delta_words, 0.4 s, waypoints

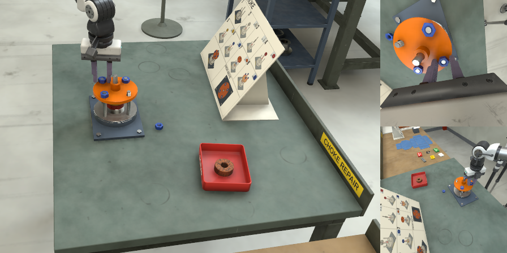R -191 772 1165, 0 100 0, -100 0 -8, 29. Base. Camera 896, 6 62 78, 100 -10 0

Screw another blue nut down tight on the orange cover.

R right 1 cw 6 close 29 B501500500
